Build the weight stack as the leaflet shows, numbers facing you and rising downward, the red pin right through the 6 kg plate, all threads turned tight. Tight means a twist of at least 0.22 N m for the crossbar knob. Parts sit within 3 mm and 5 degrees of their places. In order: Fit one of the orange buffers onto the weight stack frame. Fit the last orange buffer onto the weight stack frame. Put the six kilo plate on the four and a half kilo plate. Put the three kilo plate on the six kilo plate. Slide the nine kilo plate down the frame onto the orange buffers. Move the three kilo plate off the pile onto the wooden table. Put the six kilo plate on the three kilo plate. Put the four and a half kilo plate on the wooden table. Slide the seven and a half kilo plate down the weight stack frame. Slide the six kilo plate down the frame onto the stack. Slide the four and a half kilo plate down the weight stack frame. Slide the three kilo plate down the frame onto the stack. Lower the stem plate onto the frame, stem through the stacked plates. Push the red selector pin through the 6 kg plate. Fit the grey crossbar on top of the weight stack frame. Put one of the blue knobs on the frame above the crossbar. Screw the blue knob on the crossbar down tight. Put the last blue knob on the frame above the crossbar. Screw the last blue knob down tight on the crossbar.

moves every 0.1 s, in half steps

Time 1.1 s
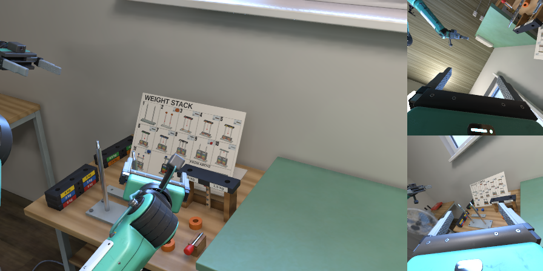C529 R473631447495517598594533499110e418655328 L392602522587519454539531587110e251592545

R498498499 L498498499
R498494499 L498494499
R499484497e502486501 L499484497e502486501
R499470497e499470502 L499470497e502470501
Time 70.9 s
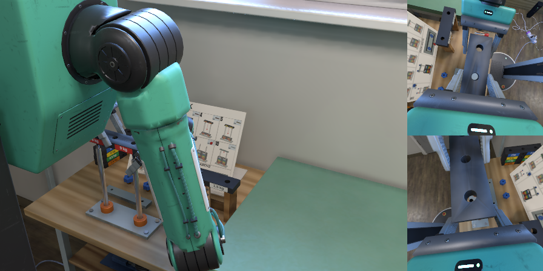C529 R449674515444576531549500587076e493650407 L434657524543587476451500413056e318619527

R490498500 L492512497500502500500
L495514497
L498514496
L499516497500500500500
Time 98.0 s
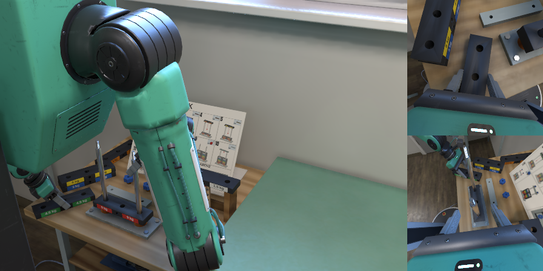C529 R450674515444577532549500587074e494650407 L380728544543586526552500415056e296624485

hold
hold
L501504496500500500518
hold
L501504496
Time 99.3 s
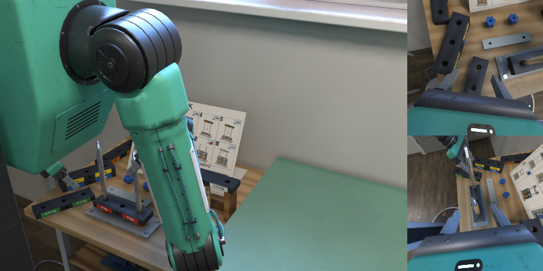C529 R450674514444577532549500587074e494650407 L386711551539587531561500421080e298626484

L551488598500484500500
L547494601500486500500
L544496598500488500500
L544496595500490500500
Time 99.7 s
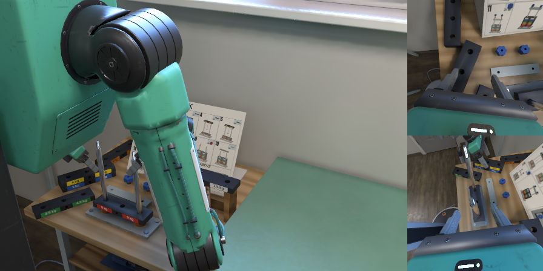C529 R450674515444577532549500587074e494650407 L397709576535587535571500430080e313634495

L543496597502490501500
L542496602503488499500
L539496602500490500500
L535496601500490500500
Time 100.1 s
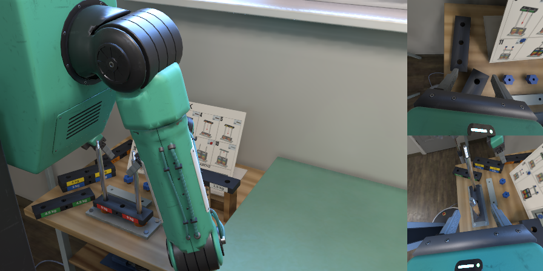C529 R450674515444577532549500587074e493650407 L406709598532587538576500435080e330637509

L529494602502490501500
L521498600502492501500
L515504598501494498500
L509518572501496498500
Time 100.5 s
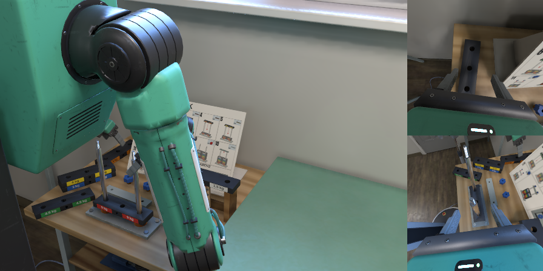C529 R450674515444577532549500587074e493650407 L411709618530587540580500440080e347634524

L503534534
L501532506502498501500
L498514496
hold
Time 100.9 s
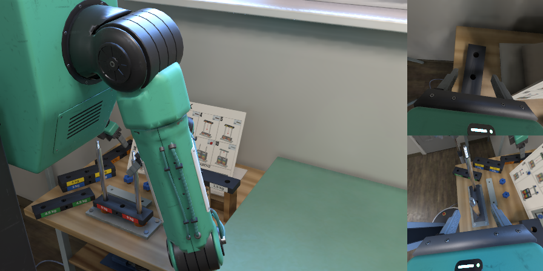C529 R450674515444577532549500587074e493650407 L412716625530586541581500441080e354632527

hold
hold
L499518497500498500496
L499538497498496499500
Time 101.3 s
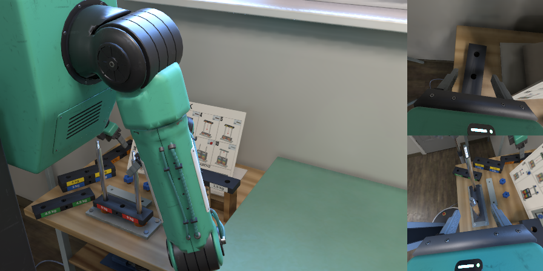C529 R450674514444577532549500587074e493650407 L412716625530586541581500441080e354632527

L499542497
L499534497
L498530496
L499526497
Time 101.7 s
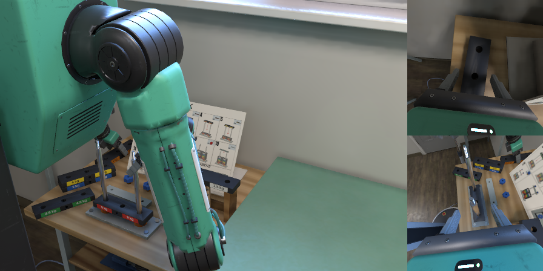C529 R450674515444577532549500587074e493650407 L411725625529587541582499442076e361632529

L501512498
L499502497
hold
L499496497500498500460
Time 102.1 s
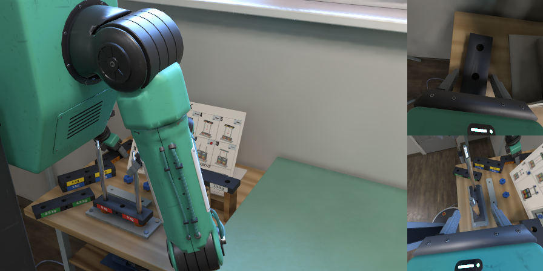C529 R450674515444577532549500587074e493650407 L411728625529587541582499442076e364631530

L499496497500498500460
L501496496500500500460
L499496497500500500490
L501496496500500500490
L501496496500500500490
hold
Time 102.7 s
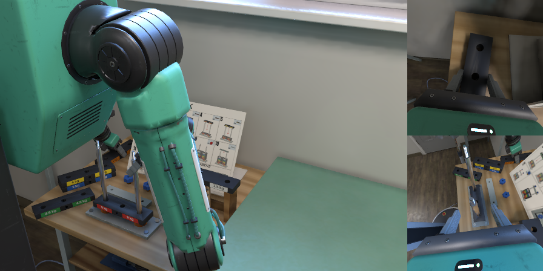C529 R450674515444577532549500587074e493650407 L411728625529587541582500443056e364631530

hold
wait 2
L501488496498502499500
L501480496496504495500
L501474496489506488500
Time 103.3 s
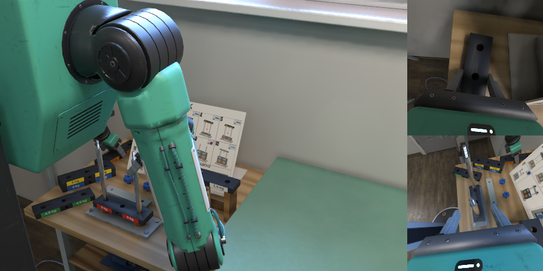C529 R450674515444577532549500587074e493650407 L411728624531587537581496441056e363631530

L500466493483510479500
L500462493481514475500
L500460493482514473500
L500458493480514472500
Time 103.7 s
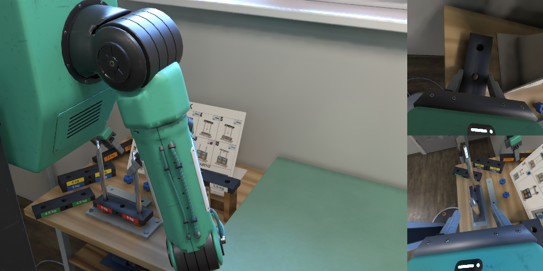C529 R450674515444577532549500587074e493650406 L411724623547585522573476436056e362628534

L498454492481514475500
L500452493486512478500
L497456493490508483500
L492452490494508491500
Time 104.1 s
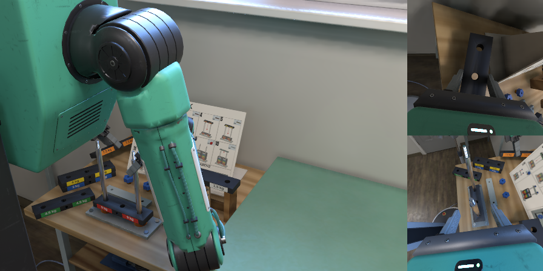C529 R450674515444577532549500587074e494650406 L410717621561579506562457434056e364622540

L490444486499508497500
L483434479501510498500
L480420472501514496500
L480406469502516497500
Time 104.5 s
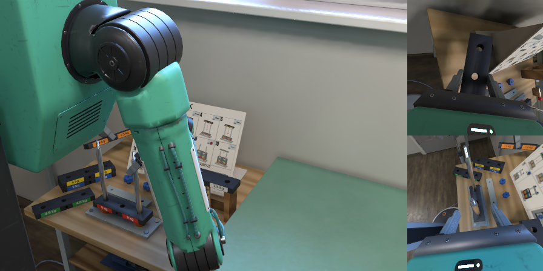C529 R450674515444577532549500587074e494650406 L407707617562579501556456430056e350628533

L481398465501518498500
L489396459501522498500
L505398455499524497500e450488495
L522406447499524497500e465490498
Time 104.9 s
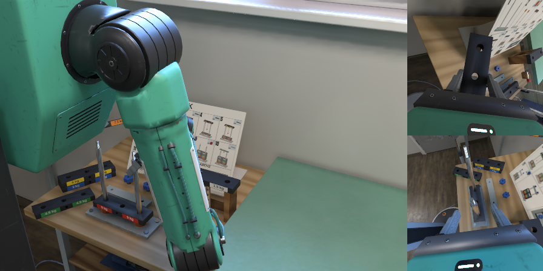C529 R450674515444577532549500587074e494650406 L405688608561579491545457422056e336627528

L535412442501526498500e478492500
L546422437501526498500e492494502
L556428436499526497500e504496505
L559432436499526497500e512498508
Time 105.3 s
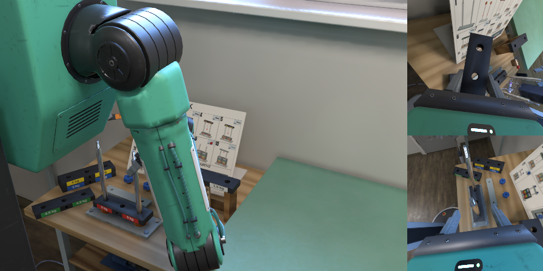C529 R450674515444577532549500587074e494650406 L414674595557579480530457415056e332627527

L560432437499526497500e516498511
L560432437499526497500e520498514
L560432437499524497500e526498515
L555434434499526497500e525498513
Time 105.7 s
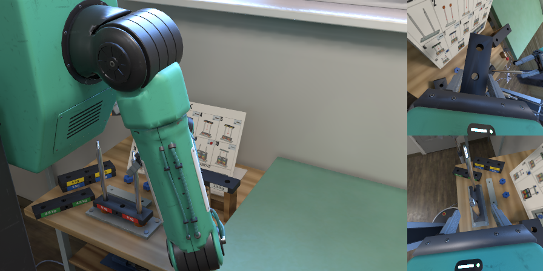C529 R450674515444577532549500587074e494650407 L428660580552579468511456411056e336627529

L550438427499528497500e524498511
L538448417499528497500e517502504
L525456408499528497500e506506495
L507466401499528497500e495508487
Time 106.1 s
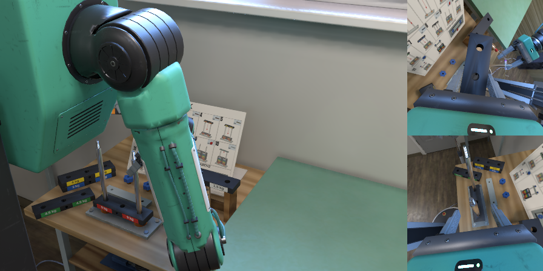C529 R450674515444577532549500587074e493650407 L434653564545579459494457410056e338627529

L493480398499526497500e484510481
L484488399498524499500e475510476
L479492403498524499500e475508476
L480492413498522499500e476506479
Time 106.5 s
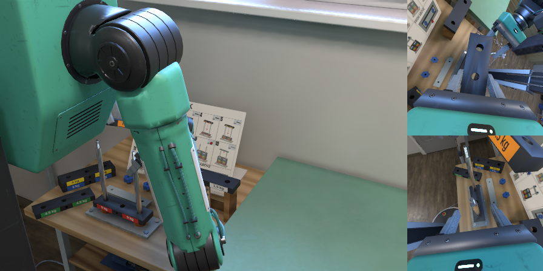C529 R450674515444577532549500587074e493650407 L431652543536579451478457413056e333629524

L482494424497518498500e479506481
L486494439499514497500e484504484
L491494453502512497500e488502489
L502494470509510494500e493502493
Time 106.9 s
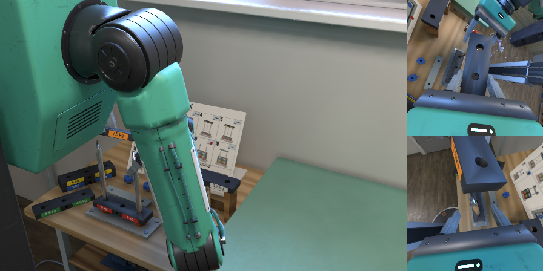C529 R450674515444577532549500587074e493650407 L428653529531580449466459415056e329630520

L508496481520510489500e493502493
L513498485526510486500e491502492
L513500485529510483500e485500490
L515498486529510483500
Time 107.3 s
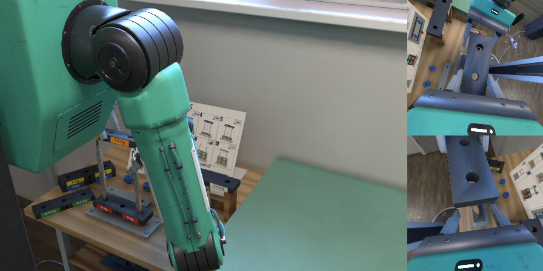C529 R450674515444577532549500587074e493650407 L431655526536585463457480412056e326631517

L512498486530512484500
L511496488526510486500
L508498491517506490500
L505496493
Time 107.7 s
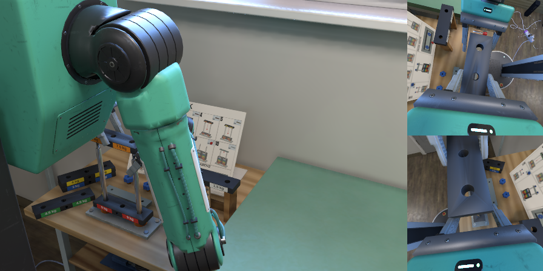C529 R450674515444577532549500587074e493650407 L433656524541588475451498413056e323631515

L501492498502500497500
L499490497501500498500
hold
hold
R497498498 L498494499
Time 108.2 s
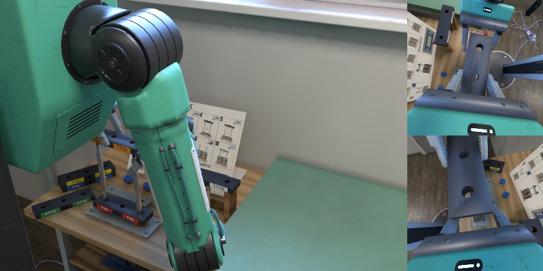C529 R450674515444577532549500587074e494650407 L433656524542588476451499413056e323631514

R493498500 L497500498
R491496503 L497508498500500500500
R491496503 L498512496
R493498500 L499514497
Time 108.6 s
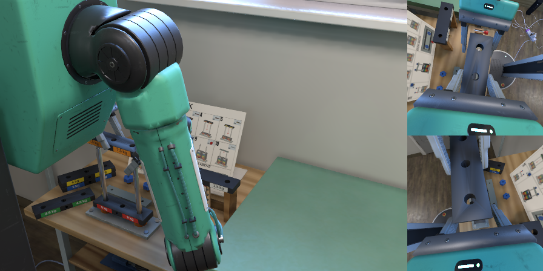C529 R448674516444577532549500587074e492650408 L433660524541588476451499413056e322631513

L499514497
L498516496
L498516496
L499514497
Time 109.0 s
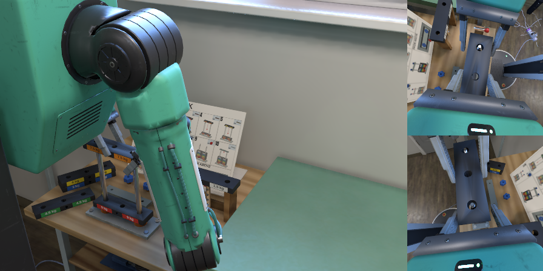C529 R448674516444577532549500587074e492650408 L433665524542588476451499413056e322632511

L499514497500500500500
L499514497
L499514497
L498512496
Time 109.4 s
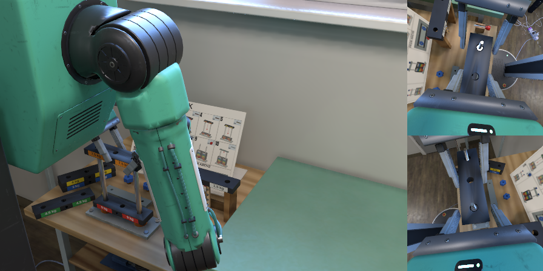C529 R448674516444577532549500587074e492650408 L433671524541588476451499413056e322633510

R501498496500500500460 L498508496
R499498497500500500460 L499500497
R499498497502500501460
R499496497502500501490
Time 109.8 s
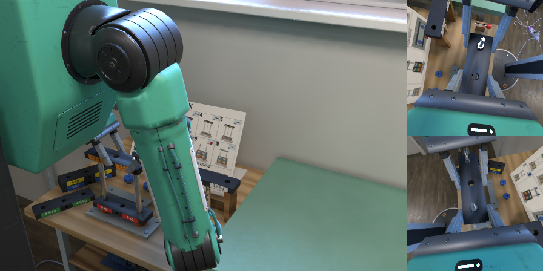C529 R448674516444577532549500587056e492650408 L433673524541588476451499413056e322633509

R499496497500500500490
R499498497500500500490
R499498497
hold
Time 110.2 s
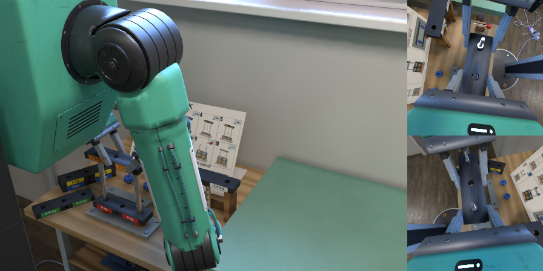C529 R448674516444577531550501587056e492650408 L433673524541588476451500413056e322633509

hold
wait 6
L498498496
L501512496500500500514
hold
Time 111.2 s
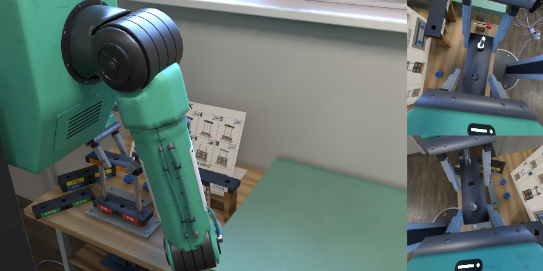C529 R448675516445577531550501587056e492650408 L433674524542588476451500413068e322633509

L498504496
hold
L494500498
L473498511
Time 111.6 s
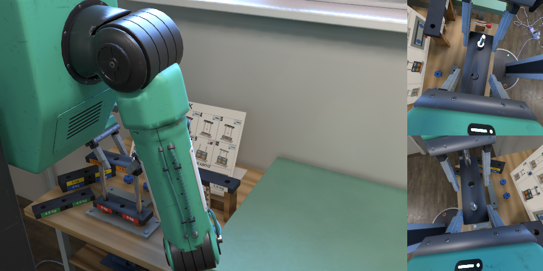C529 R448675516445577531550500587056e492650408 L432675524542588476451499413070e321633509

L451496525498500499500e460478499
L440498531492500490500e445470491
L442502531489500480500
L453504523489500478500
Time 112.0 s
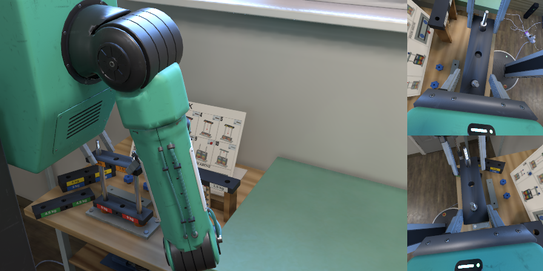C529 R448675516445577532550500587056e492650408 L420675531549582471451499413070e310627507

L464504517490500479500
L482502509495500487500
hold
L499498497
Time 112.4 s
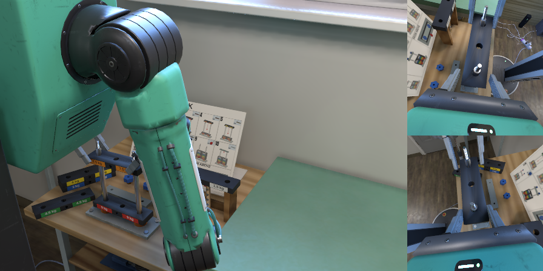C529 R448675516445577532550500587056e492650408 L417676533556577468451500413070e305624505

L501498496500500500460
L499498497500500500460
L499498497500500500460
L499498494500500500490
R499496497 L499500494500500500490
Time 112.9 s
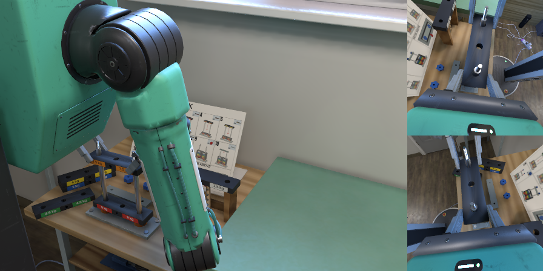C529 R448675516445577531550500587056e492650408 L417676533556576468451500413056e305624505

R499514497 L499510494500500500490
R499536497 L499524494
R501562498 L499548497
R499576497 L499564497
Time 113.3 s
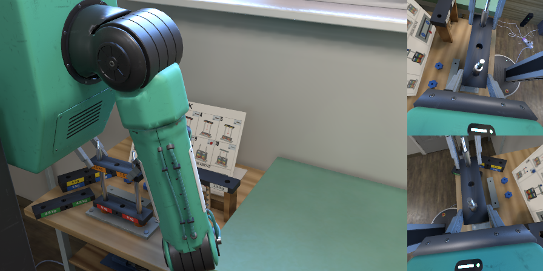C529 R448682516443576531549501587056e491650407 L416682533556577469451500413056e306626504

R499582497 L501576496
R502580497e497502501 L501576496
R502578497e499502504 L501574496
R501574498 L501572496
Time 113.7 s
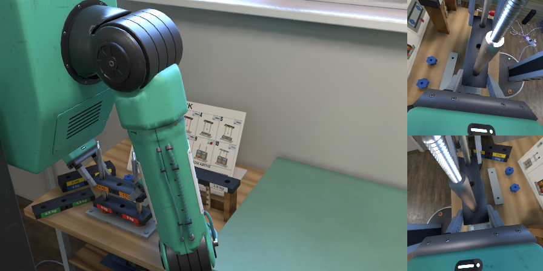C529 R448701516443576531549501587056e490651406 L416700533556577469451500413056e311631501

R501558498 L502556497
R502540497 L501538496
R502526497 L501526496
R502522497 L501520496
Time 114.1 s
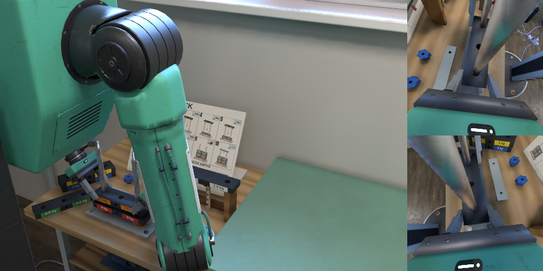C529 R448712516444576531549501587056e488651408 L416711533556577469451500413056e316634499

R503518499 L502518497
R503518499 L502516497
R501508498 L501510496
hold
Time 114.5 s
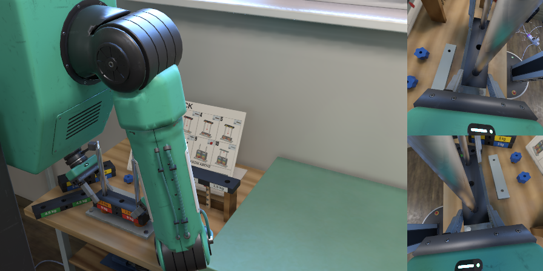C529 R448715516443576531549501587056e487651409 L417714533557576469451500413056e317635499

hold
R501504498501500498518 L499510494501502503518
hold
hold
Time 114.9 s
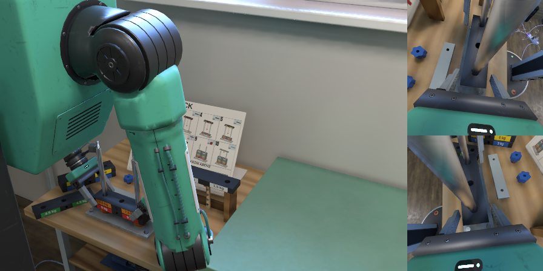C529 R448716516444576531549500587074e487651409 L416716533556577468451500413074e318636499

L501496498500500500500
R504484491 L496482499
R511462488 L485458504500498500500
R515438489 L473440511501490503506
